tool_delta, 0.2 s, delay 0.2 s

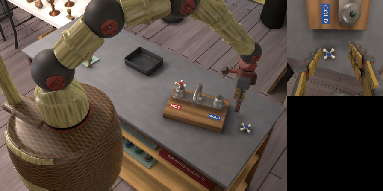R 375 1036 942, 1 100 0, 31 0 95, 65. Base. Camera 1178, -3 72 69, 100 4 0

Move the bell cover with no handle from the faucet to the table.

R572536474500501573500 B500500500
